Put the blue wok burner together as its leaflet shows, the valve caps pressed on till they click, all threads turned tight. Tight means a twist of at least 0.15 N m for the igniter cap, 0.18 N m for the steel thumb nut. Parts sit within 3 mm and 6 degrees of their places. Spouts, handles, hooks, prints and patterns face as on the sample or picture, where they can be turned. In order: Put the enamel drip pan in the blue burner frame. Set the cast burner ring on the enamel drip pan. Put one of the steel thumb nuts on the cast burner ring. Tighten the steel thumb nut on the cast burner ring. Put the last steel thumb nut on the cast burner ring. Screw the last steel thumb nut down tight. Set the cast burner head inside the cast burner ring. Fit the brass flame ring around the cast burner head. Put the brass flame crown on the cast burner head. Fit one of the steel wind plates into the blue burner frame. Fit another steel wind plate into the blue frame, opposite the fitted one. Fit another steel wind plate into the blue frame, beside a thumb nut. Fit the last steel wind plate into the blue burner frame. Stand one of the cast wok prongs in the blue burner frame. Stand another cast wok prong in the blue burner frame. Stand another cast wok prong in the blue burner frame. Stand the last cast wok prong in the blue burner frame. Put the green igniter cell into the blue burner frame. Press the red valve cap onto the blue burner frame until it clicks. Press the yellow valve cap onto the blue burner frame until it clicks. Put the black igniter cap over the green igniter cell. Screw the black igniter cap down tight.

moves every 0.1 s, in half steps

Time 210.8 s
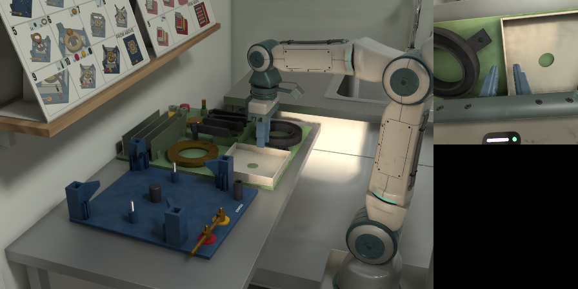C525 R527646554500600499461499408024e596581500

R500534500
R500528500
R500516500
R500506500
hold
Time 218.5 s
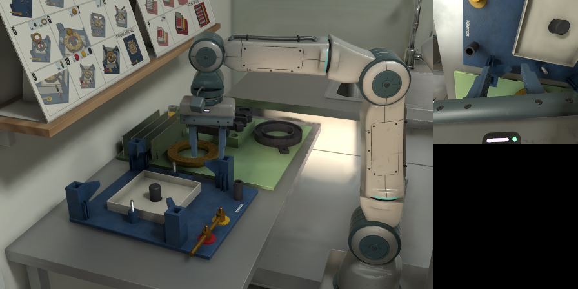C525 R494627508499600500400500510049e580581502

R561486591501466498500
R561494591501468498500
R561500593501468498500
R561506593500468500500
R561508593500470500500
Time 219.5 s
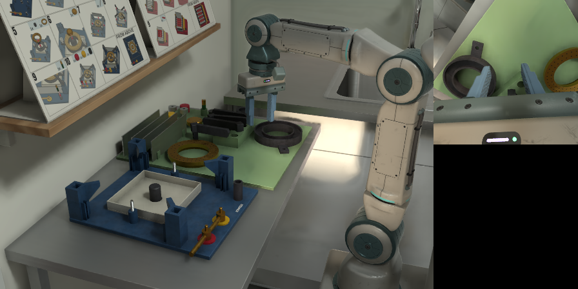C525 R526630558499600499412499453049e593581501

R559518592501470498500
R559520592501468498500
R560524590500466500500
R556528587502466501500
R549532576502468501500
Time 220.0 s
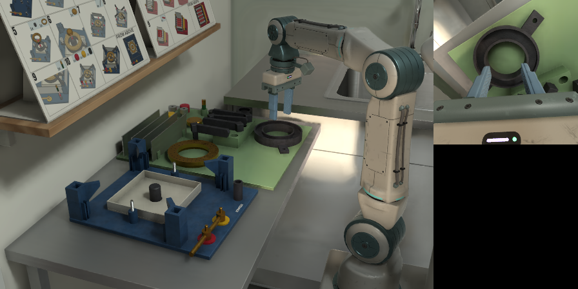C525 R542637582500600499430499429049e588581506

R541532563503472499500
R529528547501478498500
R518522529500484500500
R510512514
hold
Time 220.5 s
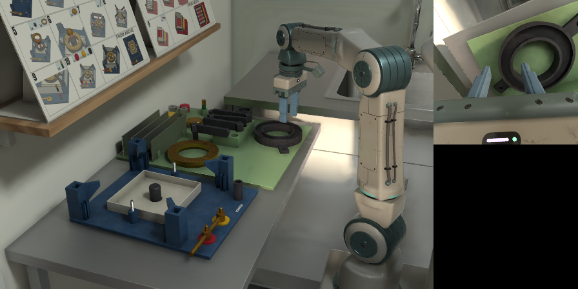C525 R547643591500600499441499419049e583581511

hold
hold
R498510499
R497522501501498498500
R497534501
R498538499
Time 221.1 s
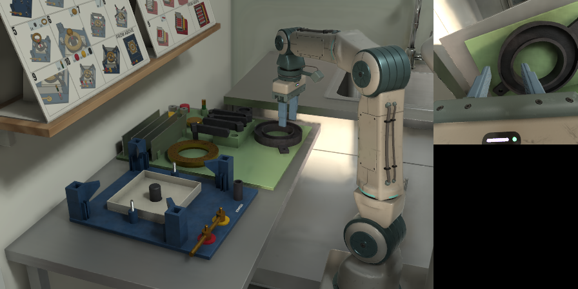C525 R547647592501600499442500419049e583582512

R500528500
R500516500
hold
hold
hold
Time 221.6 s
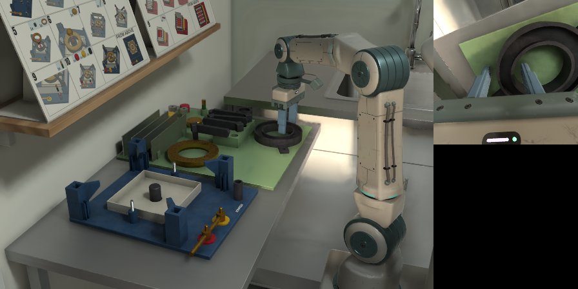C525 R547651591501600499442500419049e583582512

R500500500500500500460
R500500500500500500460
R500500500500500500460
R501500498500500500490
R501500498500500500490
R501500498500500500490
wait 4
R501488498
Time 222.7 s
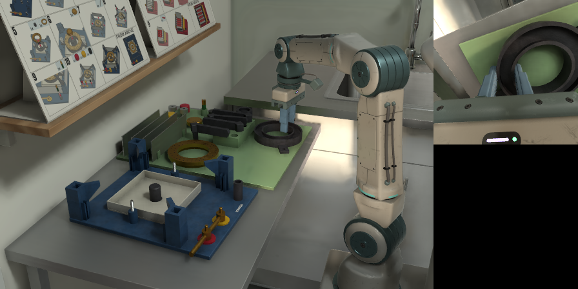C525 R547651592501600499441500419026e583582512

R501476498
R500458500
R499444497
R497424484497504503500
R489418467498506506500
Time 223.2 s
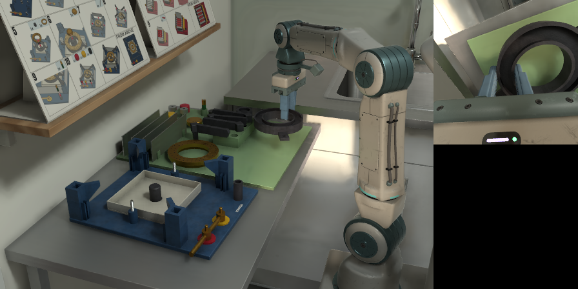C525 R546638590501600500440501420026e584581510

R473426445498510506500
R459440430496512505500
R443452421497512503500
R436464419497512503500
R429476419497510503500
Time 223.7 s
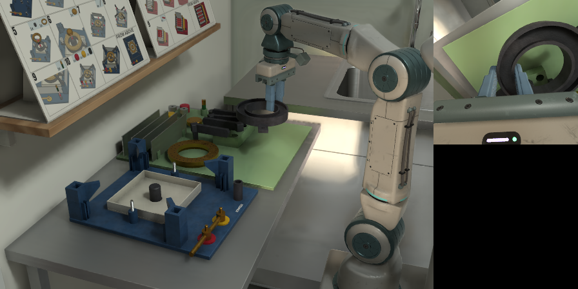C525 R533627570501600501431501427026e590581504

R429480419497510503500
R429484421497510503500
R426486422497510503500
R426488422497510503500
R426488422497510503500
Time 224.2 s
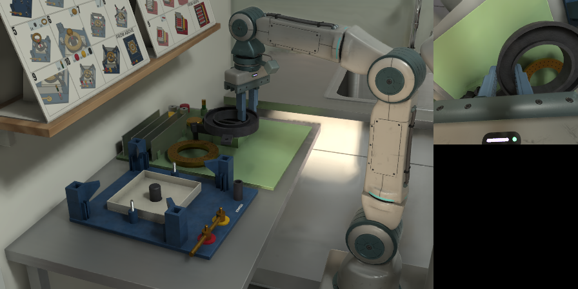C525 R514625549501600502424502435026e589581503

R426486422497510503500
R426488422497512503500
R427488420497512503500
R427490420494510505500
R427492420494510505500
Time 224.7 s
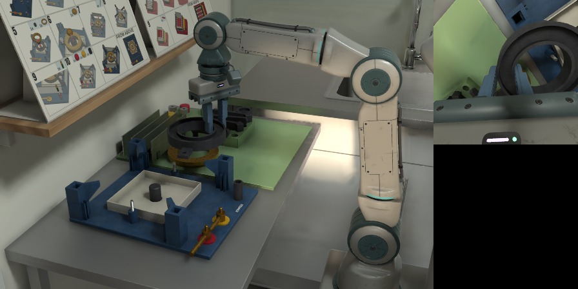C525 R495623527502600501418502443026e579581504

R429496421497510503500
R431506419497512503500
R435516421496512505500
R446528432496510505500
R459534445497510503500
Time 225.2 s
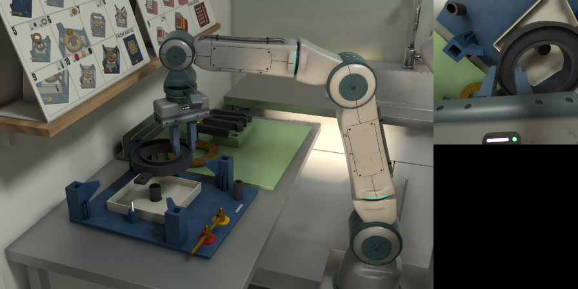C525 R478629507503600501412503453026e565584505

R474532462497508503500
R484522476496506505500
R493508489
hold
hold
hold
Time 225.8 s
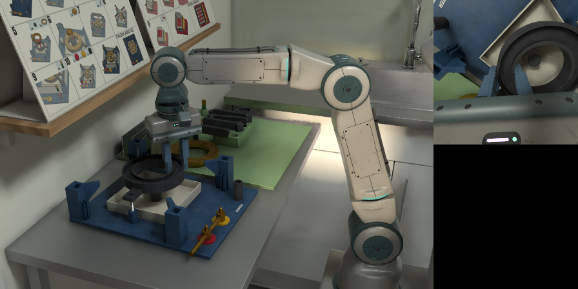C525 R475635503503600500410502456026e562585504

R500492500498500506500
hold
R500496500496500507500
R500504500496500507500
R502506501
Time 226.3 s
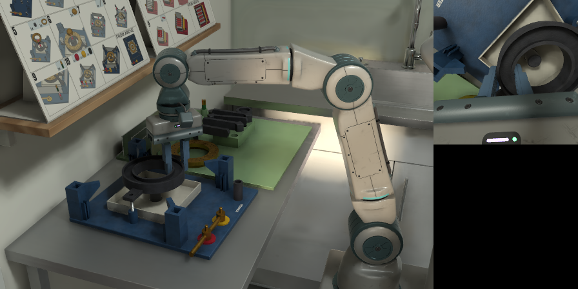C525 R475636503501600499410500457026e563584504

R500508500
R500514500
R500518500
R500516500
R500508500
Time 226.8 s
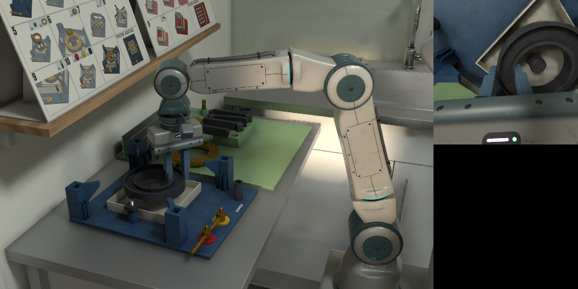C525 R475642503501600499410500457026e563584504

R500500500
hold
hold
R501500498499500502513
hold
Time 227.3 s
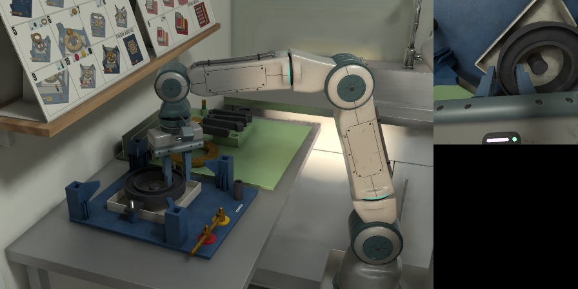C525 R475643503501600499410500457039e564584504

hold
hold
hold
hold
R499476502
R500454506500498500500
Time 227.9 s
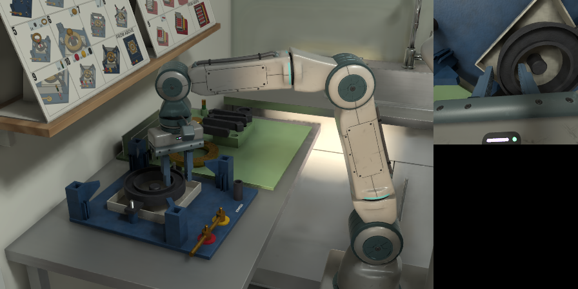C525 R475641503500600499410499457039e564584504

R501450536507492504500
R501460570514484509500
R503468595515480511500
R505478609517480512500
R506488615517482512500
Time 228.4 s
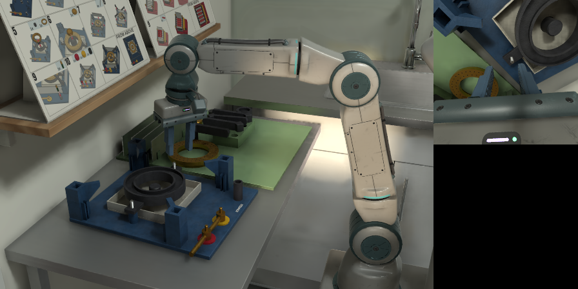C525 R476631522492599509417498444039e568583505

R506492613515484513500
R506496613515484513500
R506498613515482513500
R504498613515482513500
R506498613515484513500
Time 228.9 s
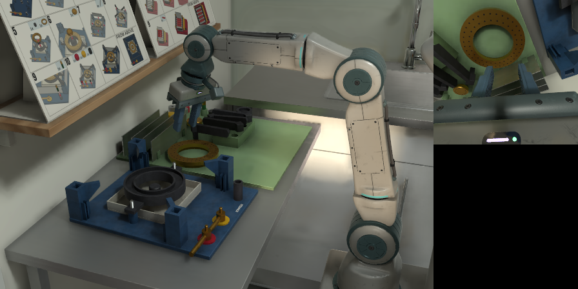C525 R477630553477595519428496431039e572583508

R504500613514484515500
R504500613514484515500
R502502612512484514500
R500504611512484514500
R498508611513484512500
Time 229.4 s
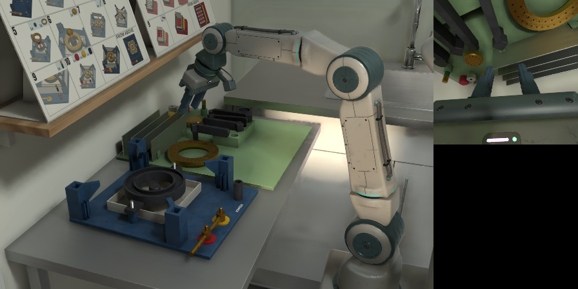C525 R477631583461589525439495421039e570584515

R497512608513484512500
R489522608511482512500
R484530602510482509500
R478534590507484504500
R475534572505486504500
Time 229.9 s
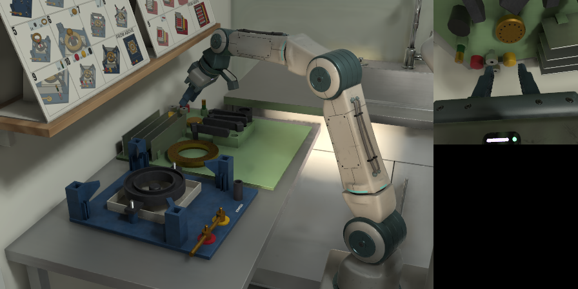C525 R474637611449583525453498412039e562589530

R479530552503488503500
R487520536503492503500
R493510517
hold
R501500498500500500500
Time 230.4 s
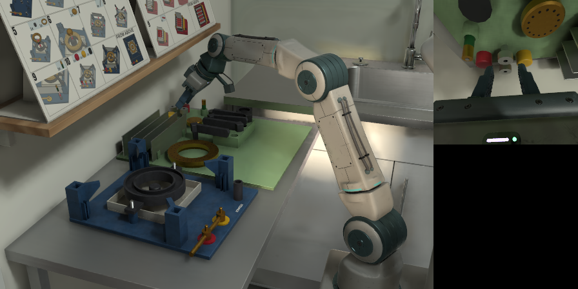C525 R470642619446581523459499409039e558593537

hold
R500502500
R498510499
R499520497
R501522498
R500518500
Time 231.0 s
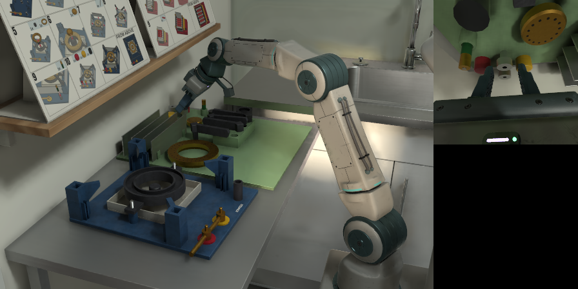C525 R470646619446581523459499409039e558593537

R500514500
R500512500
hold
hold
R500500500
hold
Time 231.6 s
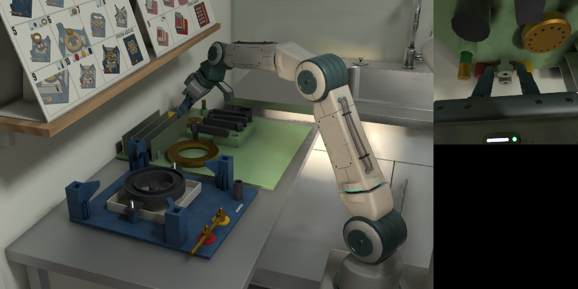C525 R470648619446581523459499409039e558593537

R500500500501500498461
hold
hold
hold
hold
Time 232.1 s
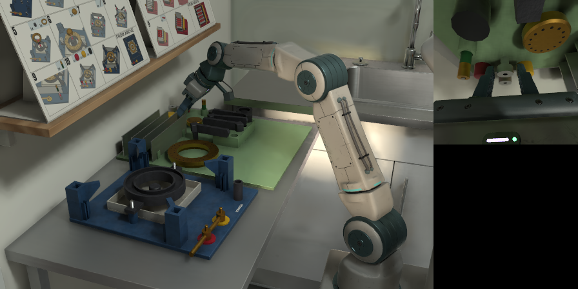C525 R470648619447581524459499409024e558593537

hold
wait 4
R501490498
R500478494499498502500
R502466482499492502500
R504462468501488503500
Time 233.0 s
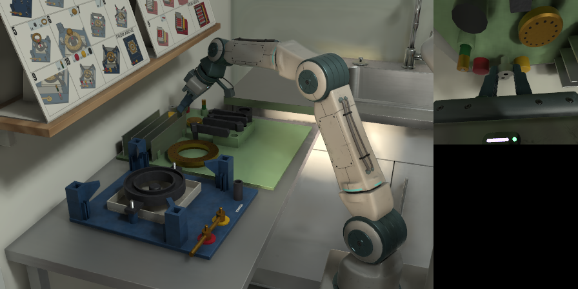C525 R470644617446581522461499408024e559593536

R506454449503482505500
R505448432502478507500
R502448415503476505500
R498452401503474505500
R494462393501472503500
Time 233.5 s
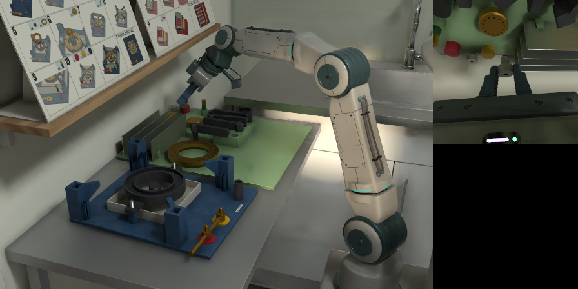C525 R471631597438578512480500402024e568586526

R492472393501472503500
R486482391502472501500
R485488388500472500500
R483494388501472498500
R481496387501474498500
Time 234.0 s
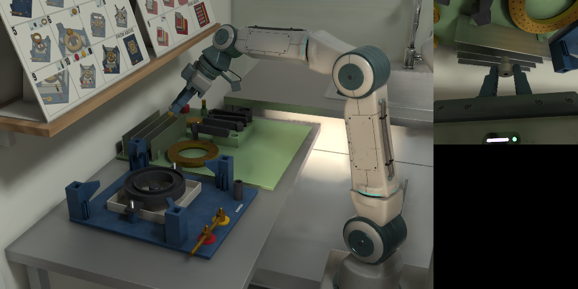C525 R468627568437577497506501400024e575583514

R479496388501474498500
R481498389501474498500
R481500389499474497500
R481498389501474498500
R478500390501474496500
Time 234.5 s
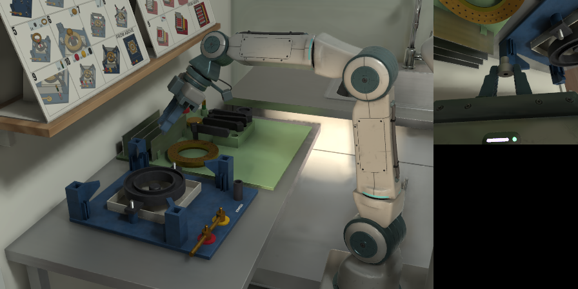C525 R463626537441579483530501404024e577582508

R479502388501472496500
R480502391499472497500
R480502391499474497500
R480502391499474497500
R481504389499472497500
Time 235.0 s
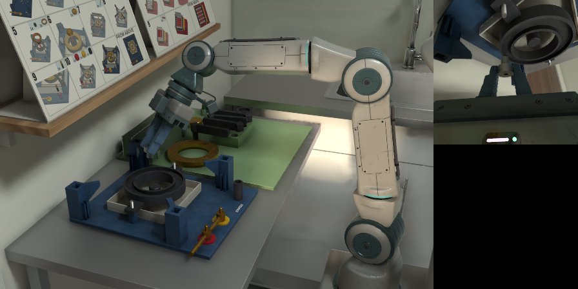C525 R458627507449580469553500415024e574582507

R483506390501470498500
R482510391501470498500
R485512403499472497500
R486514418498474499500
R490514440498480499500
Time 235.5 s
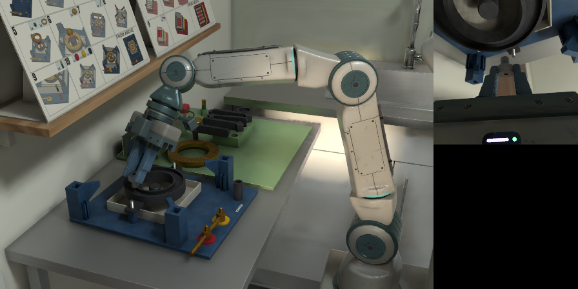C525 R454630480461581457573499432024e565584507

R494510460500486500500
R498506480500492500500
hold
hold
hold
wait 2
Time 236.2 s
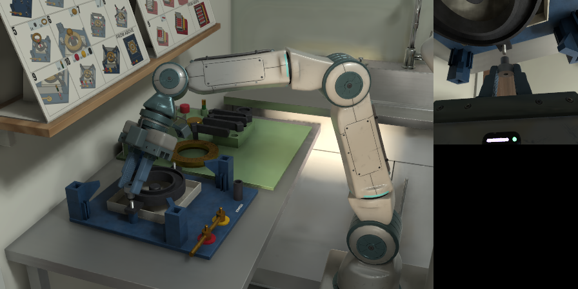C525 R453631475464581454578499437024e562585508

hold
R499498502
hold
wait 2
R502508501
R502514501
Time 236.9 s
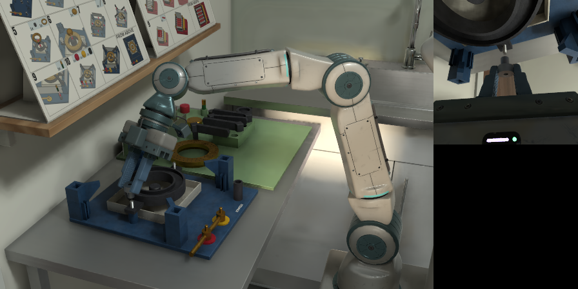C525 R453632475464581454578499437024e563585508

R500514500
R500514500
R500518500
R500518500
R500510500
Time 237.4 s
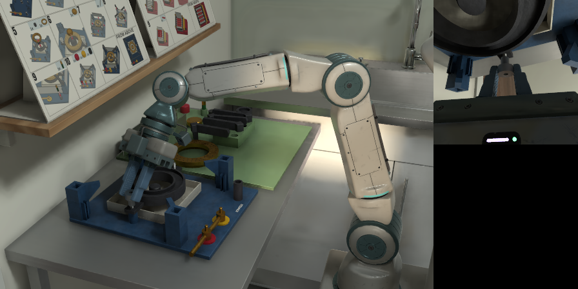C525 R453636475464581454578499437024e562585508

hold
hold
R500504500500500500514
hold
hold
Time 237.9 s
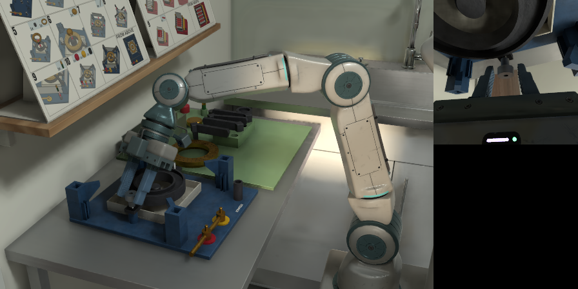C525 R453637475464581454578499437038e562585508

hold
R500500500506500495500
R502500501516500488500
R502502501524500483500
R501502503527500481500
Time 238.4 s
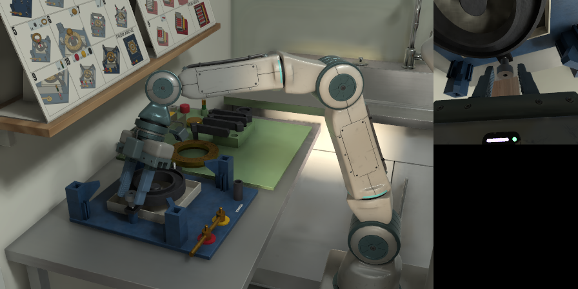C525 R453637475472589465578500437038e559586507

R501502504527502481500
R501502504526502483500
R503502503526502483500
R503502503527500481500
R501500503527500481500
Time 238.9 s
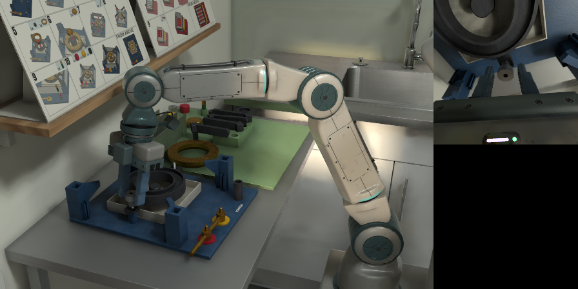C525 R454638476488599489577503437038e548590504

R501500503527500481500
R504500501523478486500e462526488
R502500501514436494500
R499500502509406497500
R500498500507396498500
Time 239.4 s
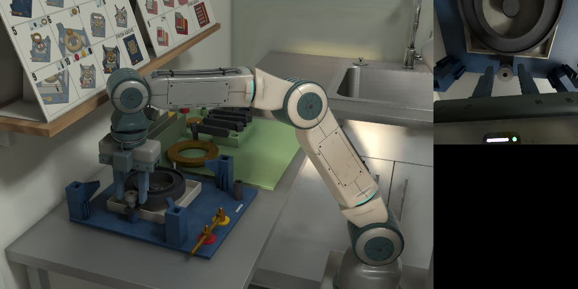C525 R454638476496600502598505483038e540595502

R500502500505394497500
R500500500505394497500
R500500500505396497500
R500500500505396497500
R500500500505394497500
